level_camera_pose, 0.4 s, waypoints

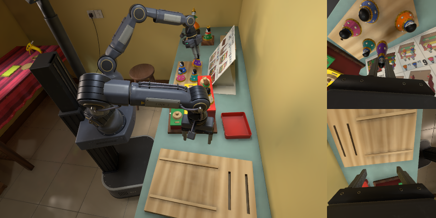R 59 648 434, 0 100 1, -97 0 25, 86. L 144 700 1132, 23 94 -26, 76 0 65, 17. Base. Camera 1670, -9 72 69, 99 12 0
R515662359500600501403500525086 L536675533523594474576500565017 B500500500

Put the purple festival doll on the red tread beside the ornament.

R515662358 L538655502530594483550500587016
